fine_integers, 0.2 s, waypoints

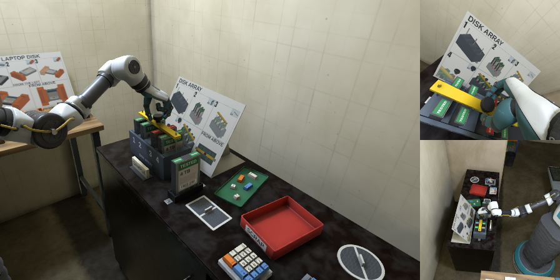R 645 -404 198, 0 1 -100, 79 -61 -1, 38, tips 15 21 124, 23 75 126, 6 74 124, -10 40 61, -21 39 55. Base. Camera -205 -880 638, 84 26 -48, 32 -94 6
64512,-40395,19784,-28126,-13731,-37,3847,1540,2146,12403,2348,7541,12558,576,7447,12444,-988,3992,6141,-2144,3902,5547,0,0,0

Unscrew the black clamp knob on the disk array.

64683,-40265,19874,-30652,-6527,54,3697,1540,2246,12403,2348,7241,12558,676,7347,12543,-988,3992,6641,-2144,3902,5947,4,-9,-1
